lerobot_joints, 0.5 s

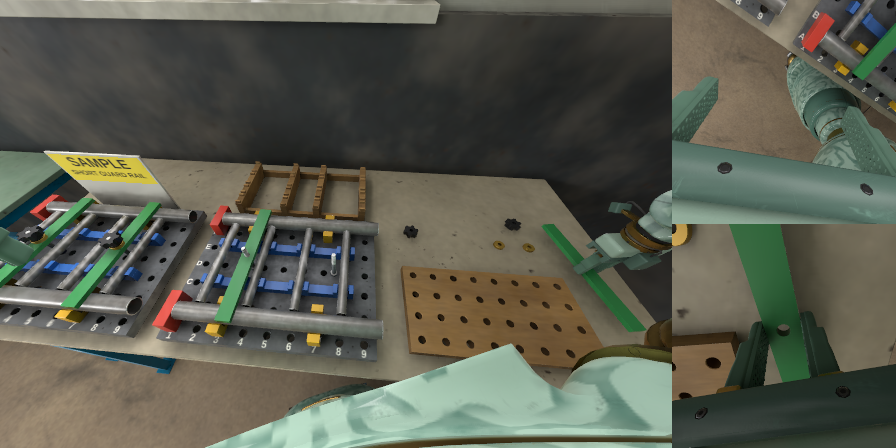R joints 55 101 -88 77 125 -63 -1, 237 -697 23, 0 -1 -100, -20 -98 0, 30. L joints 169 66 -141 123 -97 114 -172, 348 331 327, 0 -1 -100, 0 -100 1, 110. Torso joints 336. Base. Head -15 51. Camera 141 -21 525, 61 -16 -77, -26 -97 0
{"right_j1.pos": 55.1, "right_j2.pos": 100.8, "right_j3.pos": -88.1, "right_j4.pos": 77.3, "right_j5.pos": 125.5, "right_j6.pos": -62.8, "right_j7.pos": -0.7, "right_grip.pos": 27, "left_j1.pos": 169.3, "left_j2.pos": 66.1, "left_j3.pos": -140.6, "left_j4.pos": 122.7, "left_j5.pos": -97.5, "left_j6.pos": 114.2, "left_j7.pos": -172.2, "left_grip.pos": 100, "t1.pos": 336.1, "forward.pos": 0.0, "left.pos": 0.0, "turn_left.pos": 0.0, "pan.pos": -15.0, "tilt.pos": 50.6}

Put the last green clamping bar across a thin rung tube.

{"right_j1.pos": 56.1, "right_j2.pos": 106.9, "right_j3.pos": -80.0, "right_j4.pos": 108.3, "right_j5.pos": 110.3, "right_j6.pos": -68.2, "right_j7.pos": 34.2, "right_grip.pos": 18, "left_j1.pos": 169.3, "left_j2.pos": 66.3, "left_j3.pos": -140.6, "left_j4.pos": 122.7, "left_j5.pos": -97.6, "left_j6.pos": 114.3, "left_j7.pos": -172.3, "left_grip.pos": 100, "t1.pos": 336.1, "forward.pos": 0.0, "left.pos": 0.1, "turn_left.pos": 0.0, "pan.pos": -14.9, "tilt.pos": 50.6}
